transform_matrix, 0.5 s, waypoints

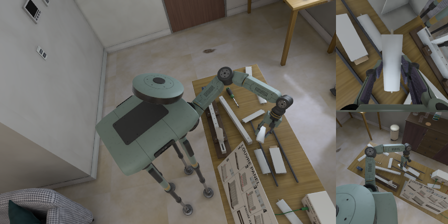R 518 -332 911, -50 8 -86, -38 87 31, 45. Base. Camera -79 -699 2170, 18 59 -79, 77 -58 -26
matrix: -0.774 -0.385 -0.504 0.518 -0.486 0.870 0.081 -0.332 0.407 0.308 -0.860 0.911; gripper: 0.045
base: 0.000 0.000 0.000

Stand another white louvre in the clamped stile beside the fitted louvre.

matrix: -0.473 -0.191 -0.860 0.454 -0.202 0.974 -0.105 -0.187 0.858 0.124 -0.499 0.967; gripper: 0.030
